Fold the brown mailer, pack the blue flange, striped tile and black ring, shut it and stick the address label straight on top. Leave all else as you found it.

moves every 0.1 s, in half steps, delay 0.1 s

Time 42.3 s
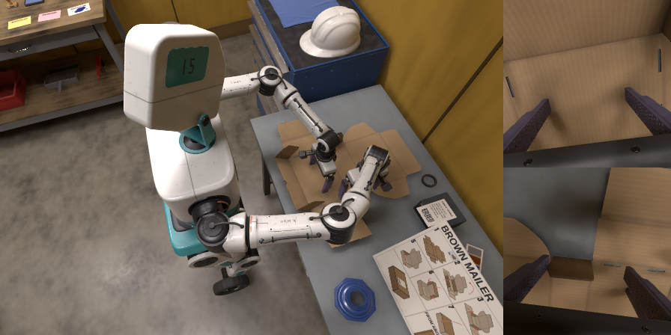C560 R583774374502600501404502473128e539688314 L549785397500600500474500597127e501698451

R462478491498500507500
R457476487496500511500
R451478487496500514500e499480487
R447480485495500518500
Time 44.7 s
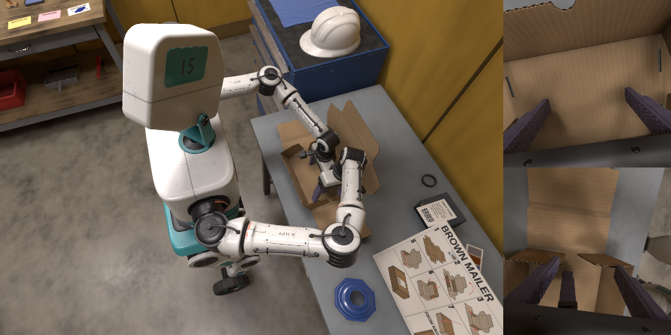C560 R551764366487599497404486474083e537680299 L549785397501600500474500597127e501698451

R517528501500500494487
R517530501502500493500
R513528499500500494489
R513528499502500496500
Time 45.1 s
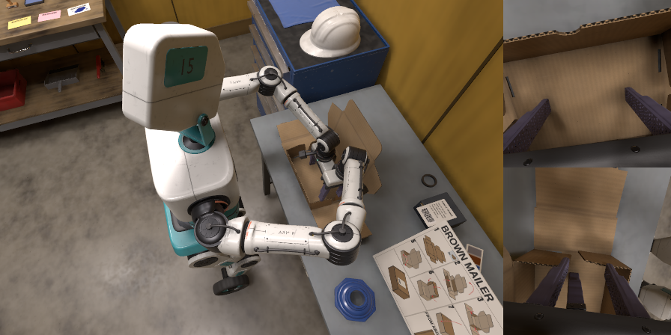C560 R554766367489599497404489474051e538680300 L549785397501600500474500597127e501698451

R508524501502500496500
R507524499
hold
hold
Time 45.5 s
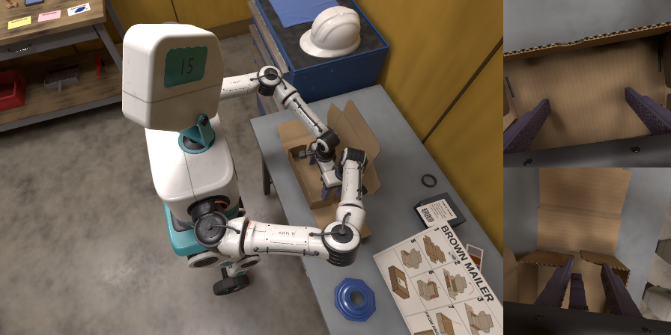C560 R555766367492600498404491474048e538680300 L549785397501600500474500597127e501698451

L497486508
L495442515500498503460
L498410528499498499460e489444542
L496408546500498500460e484444546
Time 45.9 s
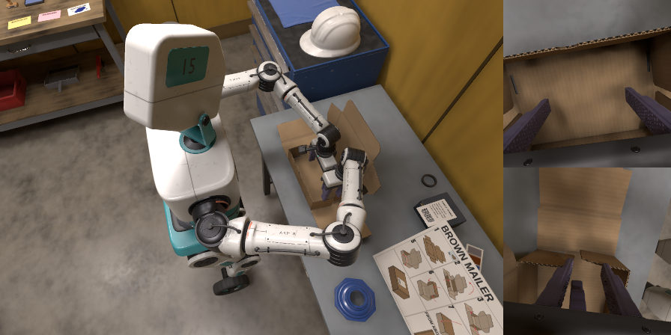C560 R555766367491600498404491474048e538680299 L549780399500600500473500596127e501695453

L494416559e475452554
L493426568500500503460e470458556
L486452581500500503460e462472563
L480474592500498503460e455482567
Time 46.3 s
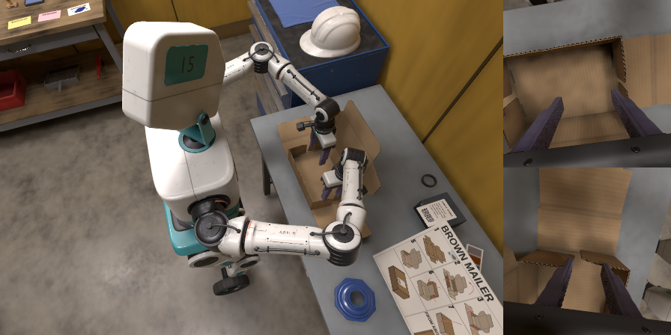C560 R555766367492600498404491474048e538680300 L546759413501600500473500596071e496684465

L480490598501500501460
L478500599501500501460
L478504602501500501478
L478510602
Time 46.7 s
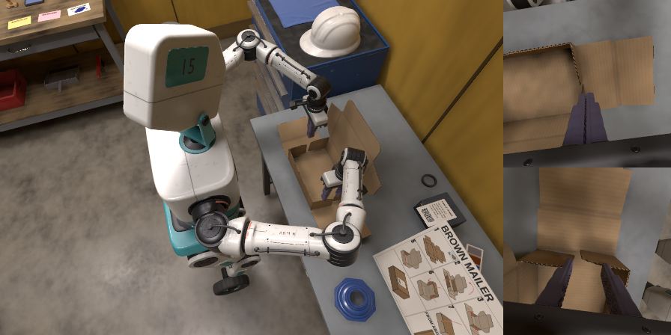C560 R555766367491600498404491474048e538680299 L541757434501600500472500596000e485682480

L477522598e446508548
L477534595e446510542
L477542592e450516537
L477548589e447518534
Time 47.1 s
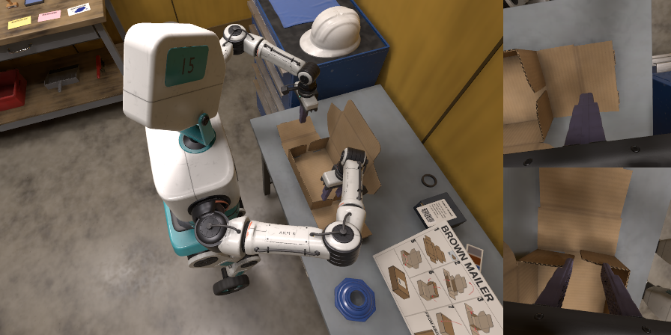C560 R555766367492600498404491474048e538680299 L536760453500600500472500596000e472684491

L479552588500500500500
L481560578499500501500
L490578546497500500500
L498588513493500498500
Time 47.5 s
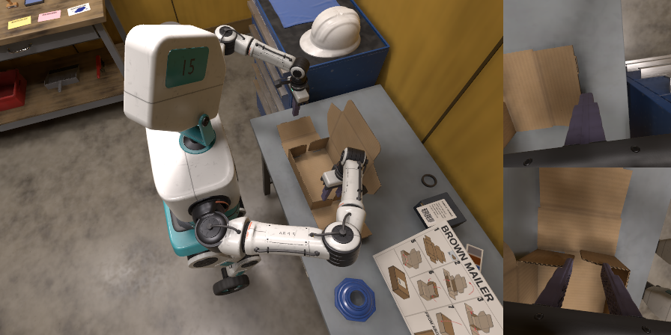C560 R555766367492600498404491474048e538681299 L530774473500600499472501596000e462689497

L508556485485500495500
L513512470478498493500
L514478464474498491500
L514458458469500492500e477492510
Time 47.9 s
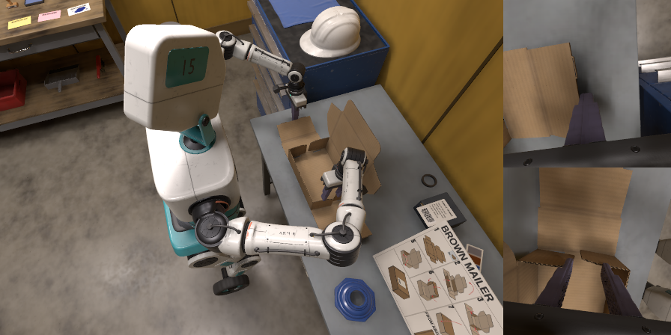C560 R555766367492600498404491473048e538681299 L531782470504599487472514595000e460695498

L516442446469502492500e487490506
L519430440472502493520e493490504
L518430444e499482501
L516436451494500500540
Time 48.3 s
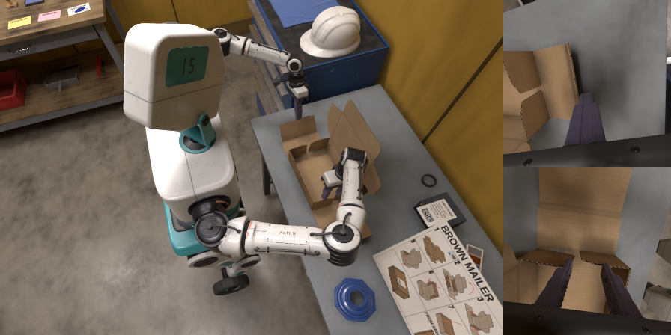C560 R555766367492600498404491474048e538680299 L534770461509594468474533591000e456693499

L516446449497500500540
L518456442500500500540
L519472437501500501540
L520488432503502503540
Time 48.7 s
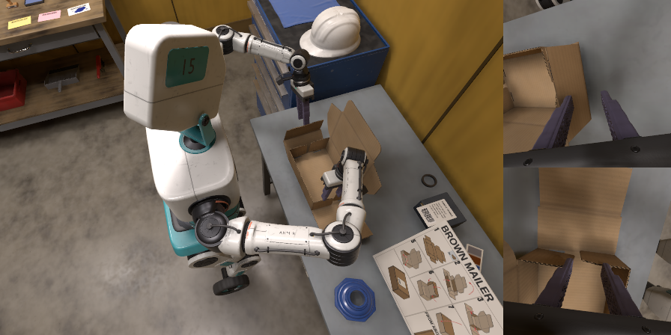C560 R555766367492600498404491474048e538681299 L537757448510594466474535590058e460689498

L521508430505502503532
L521524433508500503509e550494469
L519540443511500504500
L517546453514500504478
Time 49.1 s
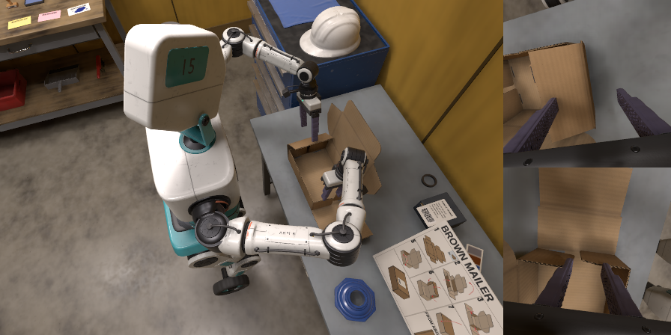C560 R555766367492600498404491474048e538680299 L542759434508595471473530591099e470687492

L514542461515500505500
L513534467518502505500
L510528469522502507500
L509524474526500509500
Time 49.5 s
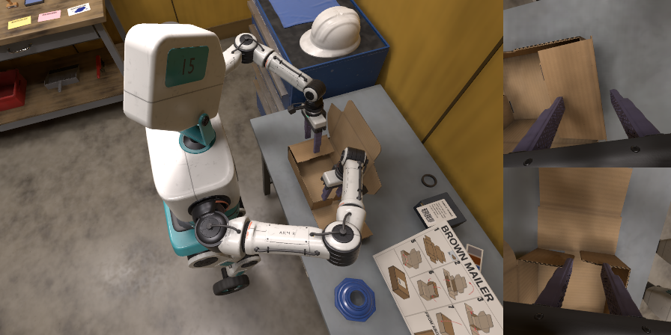C560 R555766367492600498404491474048e538680300 L544767425505598483473518595078e481688483

L506526479525500507500
L502530487521500506497
L499538501
L498542513
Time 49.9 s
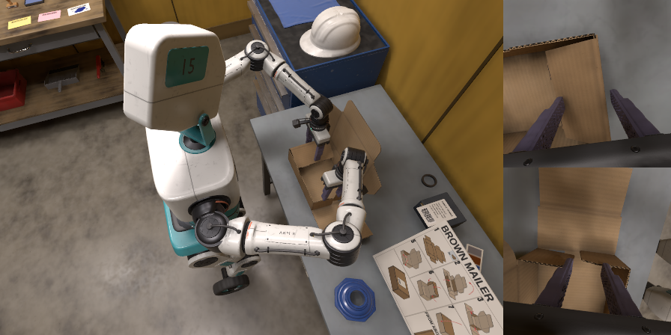C560 R555766367492600498404491473048e538680300 L545771422500600499472501596078e491687472

L496542525e494510511
Re501514501 L496540525500500500471e492510509
L499530514
L502520506501500501478
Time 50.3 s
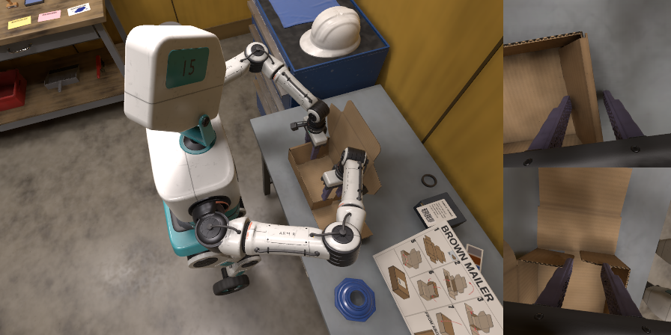C560 R555766367491600498404491473048e538681299 L543780425500600500472500596047e490690473

L503512500
L503506500500500500467
L501504501
L501504504
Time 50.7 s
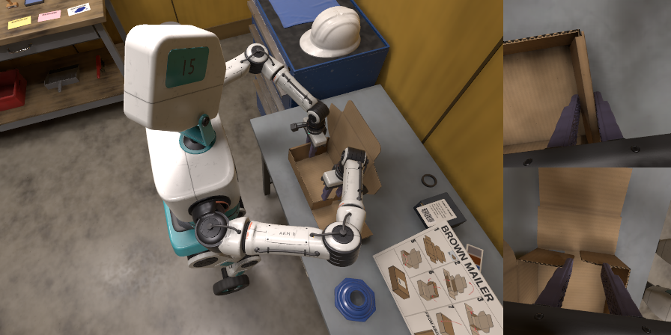C560 R555766367491600498404491473048e538681299 L543782426500600499471501596021e490692473

L501506501
L500504500
L500504503500502500500
L500504503
hold
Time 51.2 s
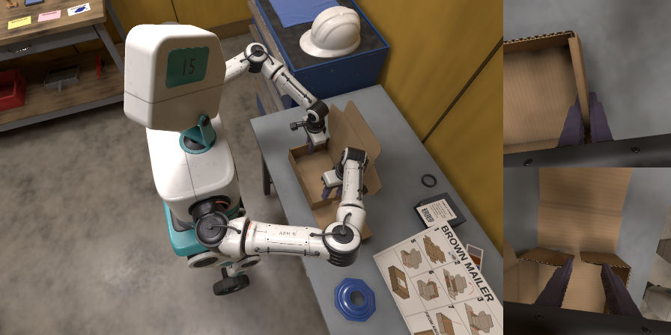C560 R555766367492600498404491473048e538681299 L543782427500600500471500596009e490692474

L500504503
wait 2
L498514504
L500524506
L500534506
L500544506
L498550504
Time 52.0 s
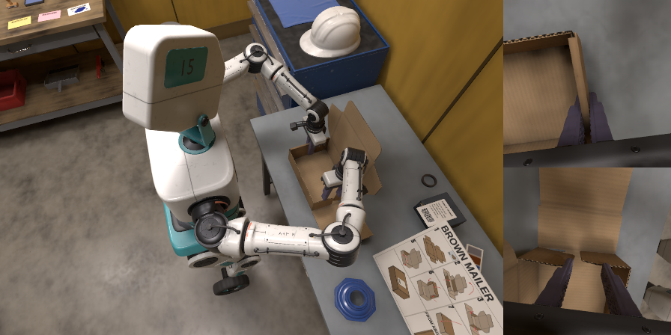C560 R555766367492600499404492474048e538681299 L543782427500600500471500596009e490692474

L497548505
L496542504
L496538504
hold
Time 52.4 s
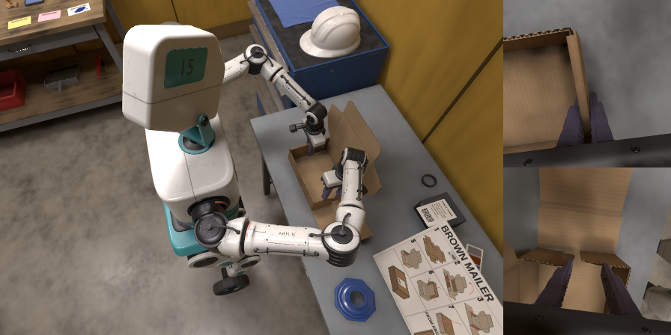C560 R555766367492600498404492474048e538681300 L544784427502600500471500596009e490693474

hold
R505484490499506501460e498482494
R507452483499512501460
R516450478500522500460
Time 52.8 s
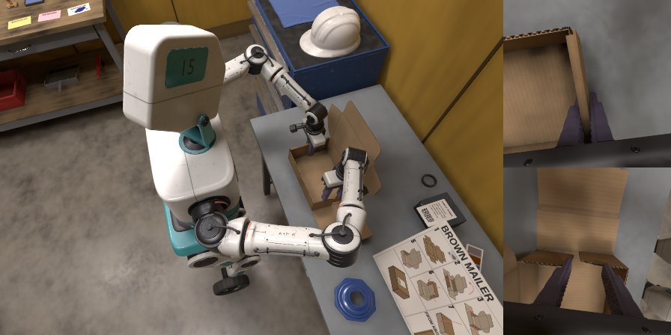C560 R555765366491600498404491475050e537680299 L544785427502600500471500596009e490693474

R519478470499532499460
R522498467499536499464
R522502467499536499500
R522500467499536501500
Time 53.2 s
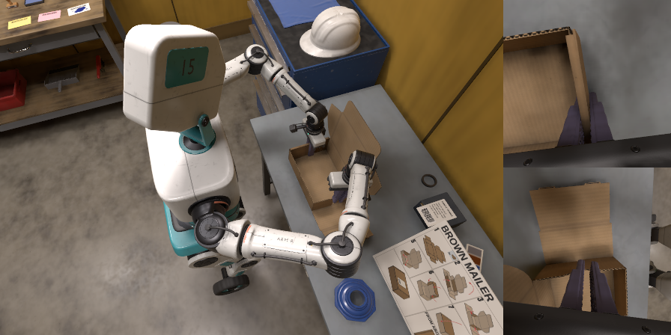C560 R558758360493600499400492496010e536676292 L544785427502600500472500596009e490693474

R523500466499536501500e492494475
R522502465499536499500e490492474
R521502466499536499500
R521502466500536500500
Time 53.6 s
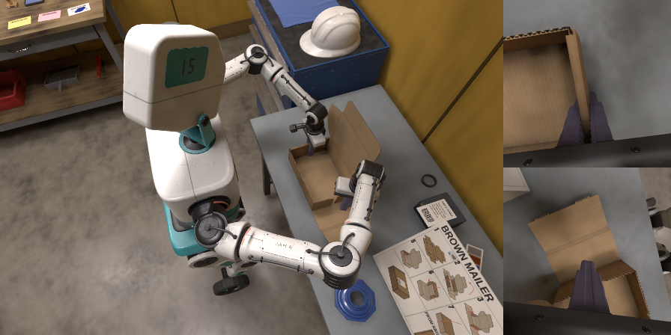C560 R563758351493600501404493527000e534675286 L544785427502600500472500596009e490693474

R523504466500536500500
R522510462497536500500
R520516459497536500500
R520524456499536499500
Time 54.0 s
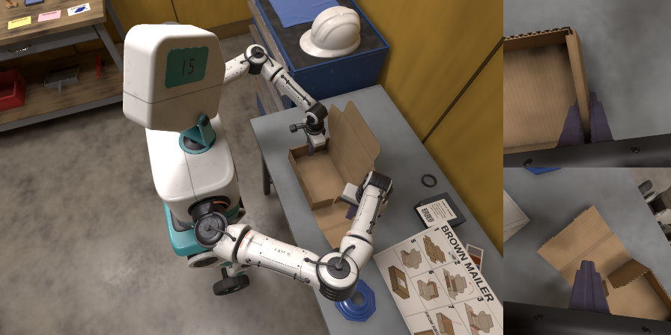C560 R566758344494600502413494549000e532676281 L544785427502600500471500596009e490693474

R520528453499536499500e487504474
R520530453500536500500
R521528455500536500500
R520530453499536499500
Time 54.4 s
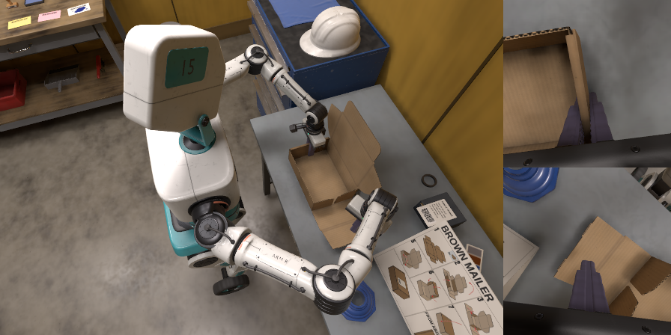C560 R571764332496600504432495573000e529678274 L544785427502600500471500596009e490693474

R518530454499534499500
R517538459497534500500
R515548466497536500500
R511570485499536499500
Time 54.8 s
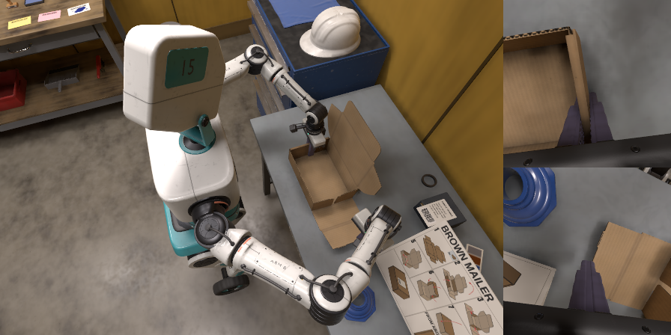C560 R574771323498600503454496589000e526681269 L544785427502600500471500596009e490693474

R503584503501532499500e509528510
R496556522511520504500e505520506
R494510535521508506500
R492476539528502507500
